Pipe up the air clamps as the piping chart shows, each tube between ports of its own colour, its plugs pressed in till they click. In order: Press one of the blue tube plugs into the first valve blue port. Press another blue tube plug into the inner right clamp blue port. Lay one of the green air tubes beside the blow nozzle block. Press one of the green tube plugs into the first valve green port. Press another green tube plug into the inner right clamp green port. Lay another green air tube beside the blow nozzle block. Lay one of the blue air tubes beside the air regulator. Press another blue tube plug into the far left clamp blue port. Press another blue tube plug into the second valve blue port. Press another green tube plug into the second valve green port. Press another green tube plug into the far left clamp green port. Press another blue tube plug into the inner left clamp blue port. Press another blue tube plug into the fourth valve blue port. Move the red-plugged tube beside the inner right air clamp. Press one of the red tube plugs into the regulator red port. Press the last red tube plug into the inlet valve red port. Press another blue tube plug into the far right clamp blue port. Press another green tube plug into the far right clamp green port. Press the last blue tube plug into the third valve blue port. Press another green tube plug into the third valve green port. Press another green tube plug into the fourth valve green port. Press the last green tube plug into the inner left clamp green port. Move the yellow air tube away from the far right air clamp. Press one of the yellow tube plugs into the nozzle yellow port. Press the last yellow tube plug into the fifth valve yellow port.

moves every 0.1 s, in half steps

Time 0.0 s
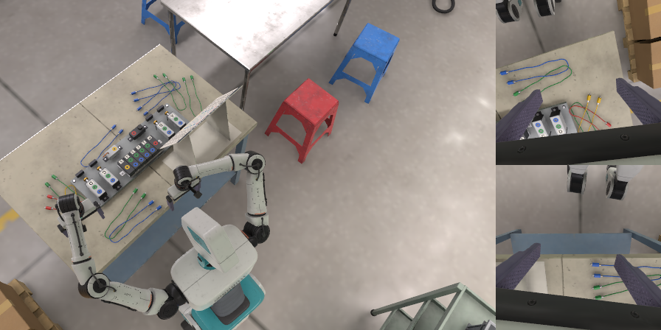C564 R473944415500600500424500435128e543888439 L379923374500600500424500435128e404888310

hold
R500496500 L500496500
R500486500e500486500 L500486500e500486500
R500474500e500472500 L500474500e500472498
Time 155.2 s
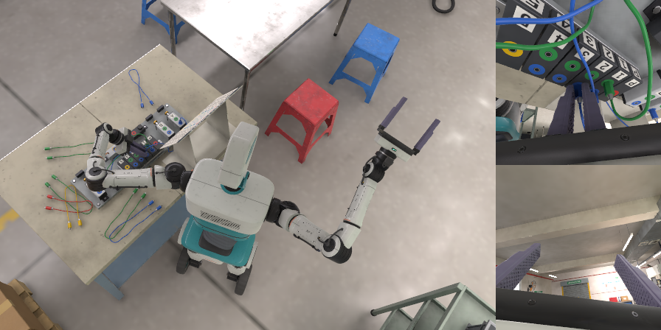C564 R676783445547438562587524458128e612850341 L418982489560580501493504600013e386903419

L494538497
hold
L494536497497500508500
L494534497
L496520497499500504500
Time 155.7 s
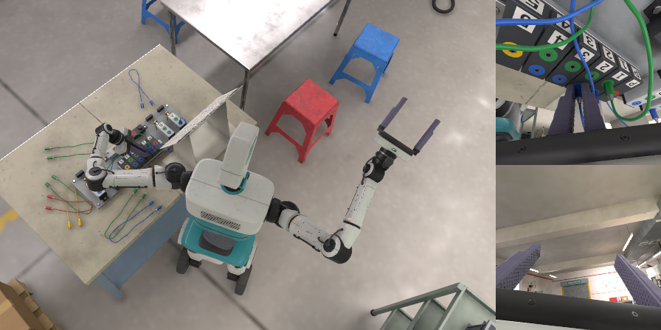C564 R676783445547438562587524458128e612850341 L418982489560580501493504600012e386903419

L498506496498500502500
L500498498498500500500
L500492498498500498500
L500490498
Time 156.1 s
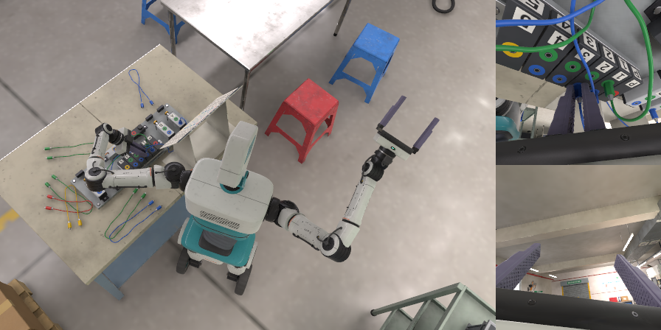C564 R675782447547438562587523458128e611850341 L418982489561579501493504600012e386903418

hold
hold
L500498498500500500500
hold
hold
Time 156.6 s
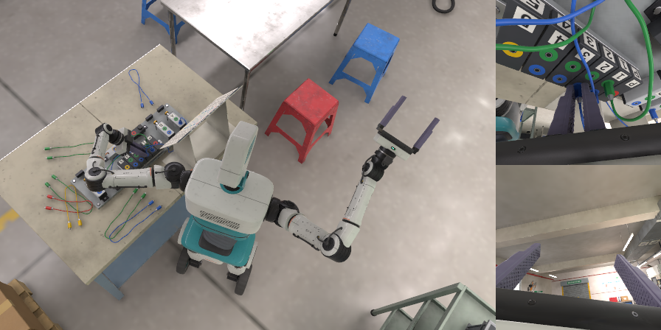C564 R675783446547438562587523458128e611850341 L418982489561580501492504600012e386902418

hold
L500500500500500500500
hold
hold
hold
L500500500500500500510
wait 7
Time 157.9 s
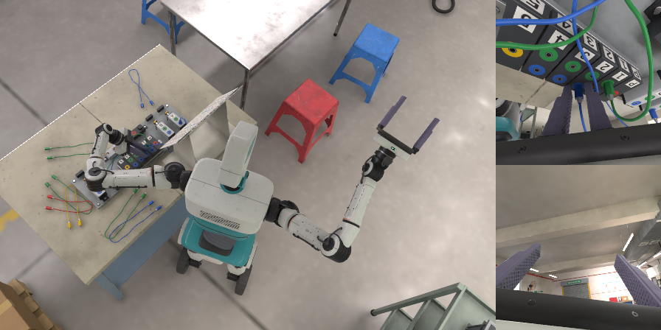C564 R675783446547438562587524458128e612850341 L418982489561580501492504600022e386902418

hold
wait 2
L490480499
L471450497498502498500
L453426498
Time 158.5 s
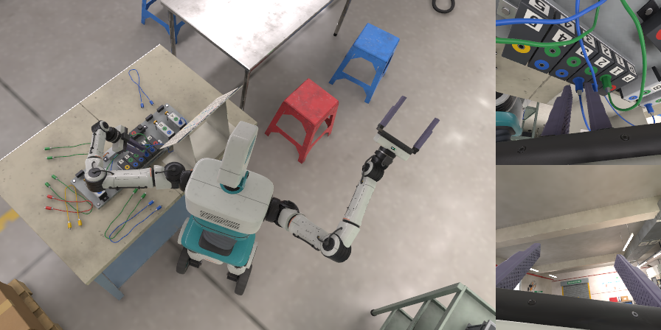C564 R675783446547438562587524458128e612850341 L414975489561579500493505600022e386902417

L441412499498500502500
L436412500496494513500
L431420498491490527500
L425442497489486540500
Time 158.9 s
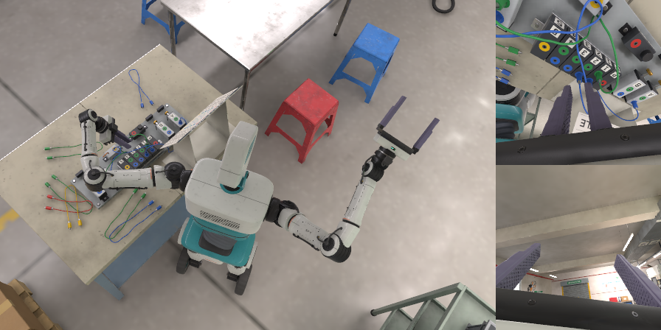C564 R675783446547438562587524458128e611850341 L400956488549587500487507599022e386898416

L419472498488482548500
L411494497488480548500
L403504496489480546500e501484506
L397508497491482545500e499490512
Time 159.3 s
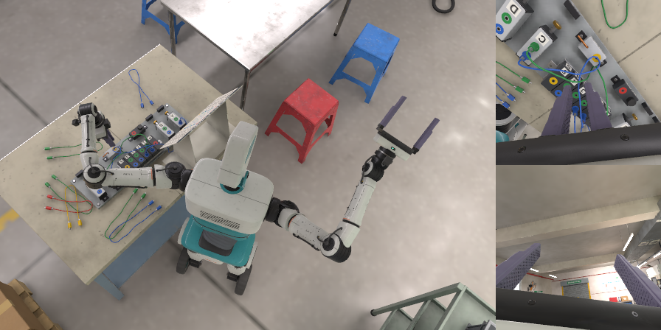C564 R675783446547438562587524458128e611850341 L379955488516599497469508595022e387893417

L391506495493486541500
L386504494493490539500
L384504494492492537500
L385506496493494539500
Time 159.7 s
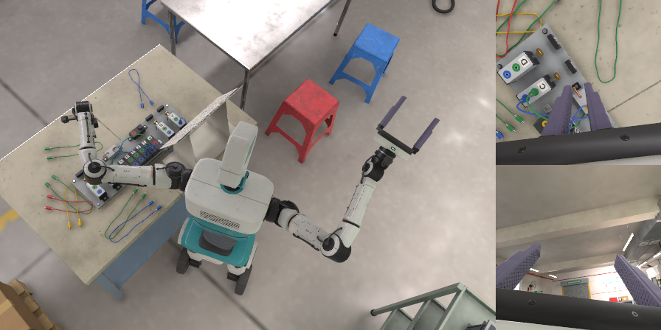C564 R675783446547438562587523458128e611850341 L355956486488599491460503592022e387891420

L387508496491496539500
L391514495491498541500
L397524495489502546500
L405536496490508548500
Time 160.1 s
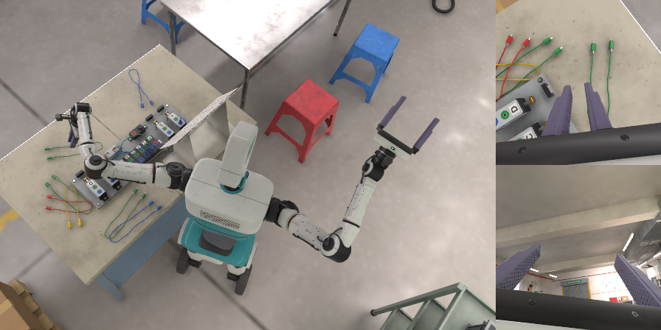C564 R675783446547438562587523458128e612850341 L331960485458589484460498591022e387890426

L415546498490516548500
L425554497489524546500
L437558498489532542500e499506508
L454558500488540536500
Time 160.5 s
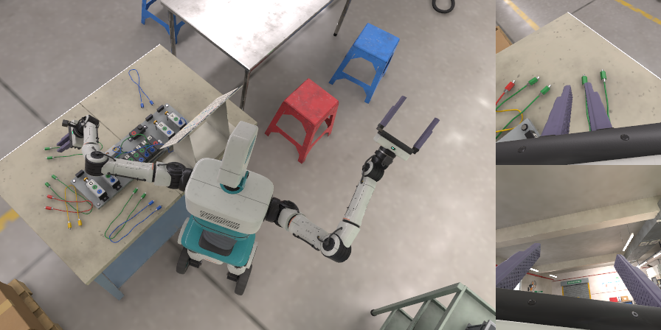C564 R675783446547438562587523458128e612850341 L315971485429569488479495598022e387890429

L470558502487544526500
L482554498490534513500
L488548499495518505500
L492532499
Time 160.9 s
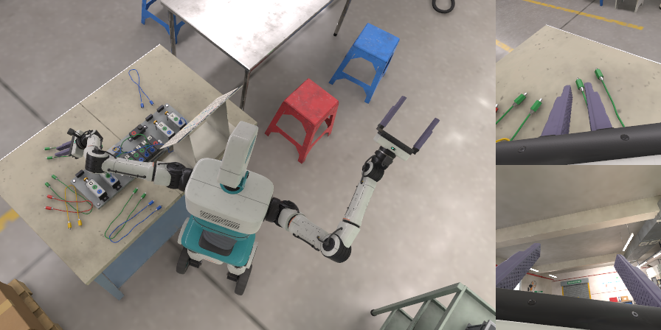C564 R675783446547438562587523458128e612850341 L311982484421561500500501600022e387891432

L498514500
hold
hold
L496504500500500500510
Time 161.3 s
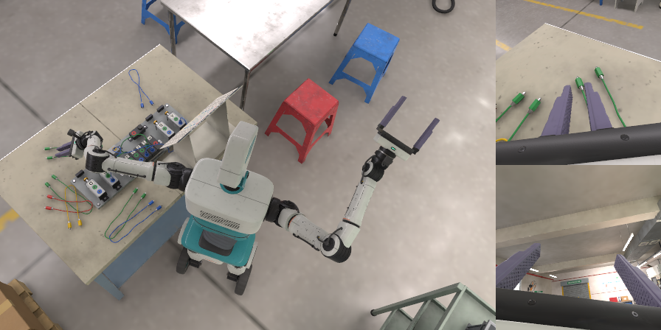C564 R675783446547438562587524458128e612850341 L311983484421561500500500600022e387891433

L478520501
L462536501
L454542502
L456540501
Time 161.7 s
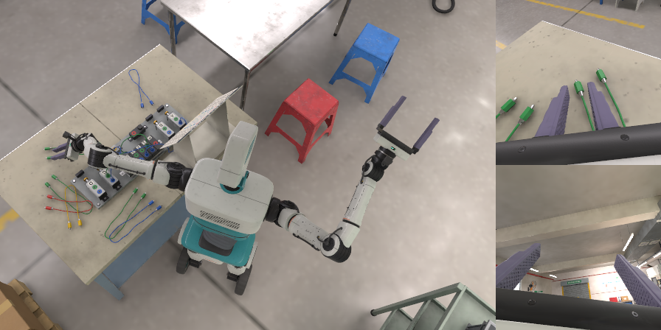C564 R675783446547438563587523458128e612850341 L303990485421561500500501600032e387896439

L462534499
L470528500
L482524500
L492520501
